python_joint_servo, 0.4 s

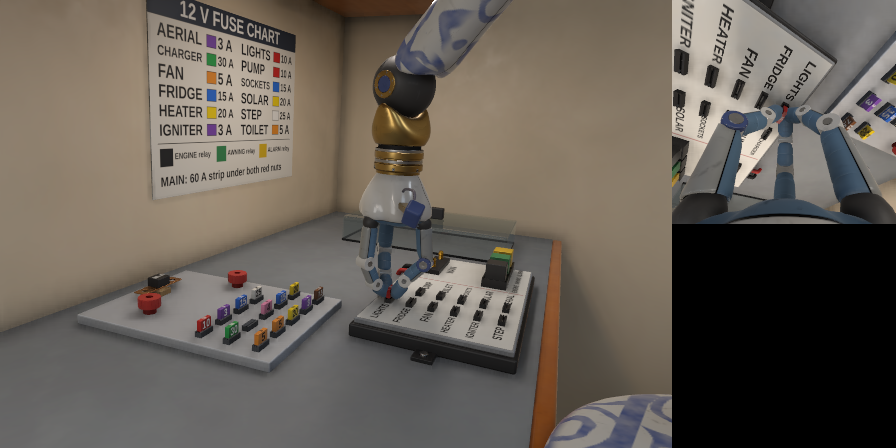R joints 17 24 7 112 -4 44 -23, 472 -87 42, 1 0 -100, 97 26 0, 0, tips 0 -9 145, 5 5 144, -5 5 144. Torso joints 503. Base. Camera 145 435 254, 61 -76 -21, -77 -63 5
arm.servo_j([0.305, 0.411, 0.117, 1.955, -0.070, 0.774, -0.409])
arm.gripper.move(0.000)
arm.move_thumb(0.000, -0.009, 0.145)
arm.move_index(0.005, 0.005, 0.144)
arm.move_middle(-0.005, 0.005, 0.144)
torso.move(0.503)
base.move(0.000, 0.000, 0.000)

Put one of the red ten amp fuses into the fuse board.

arm.servo_j([0.304, 0.407, 0.118, 1.953, -0.069, 0.781, -0.408])
arm.gripper.move(0.004)
arm.move_thumb(0.000, -0.012, 0.145)
arm.move_index(0.007, 0.006, 0.144)
arm.move_middle(-0.007, 0.006, 0.144)
